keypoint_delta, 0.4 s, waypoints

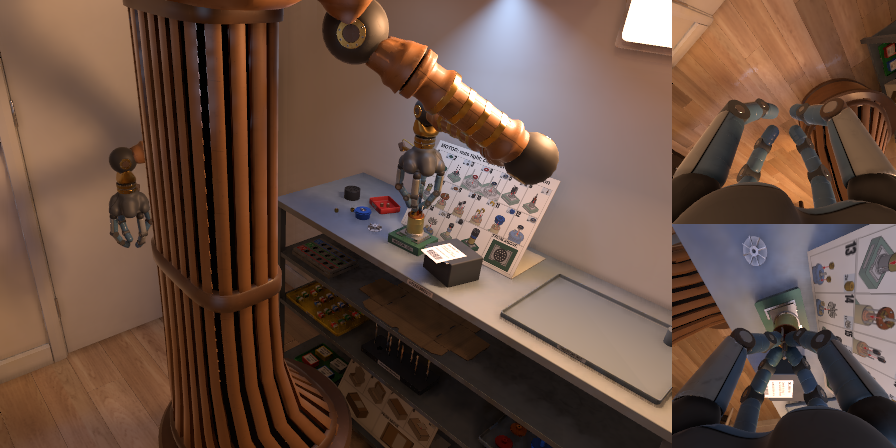R 276 651 1432, 0 100 -1, 95 0 -32, 12, tips 0 -17 179, 16 0 179, 1 15 179, -15 0 178. L -628 887 1548, 0 100 0, 63 0 77, 30, tips 0 25 179, 24 0 179, 0 -25 179, -25 0 179. Base. Camera 1589, 2 45 89, 100 -5 0

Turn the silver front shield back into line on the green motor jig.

R500500500503500498496501505t500501500i500500499m497500500r499500501 L500500500498499496504499503t500500500i500500500m500500500r500500500 B501501500
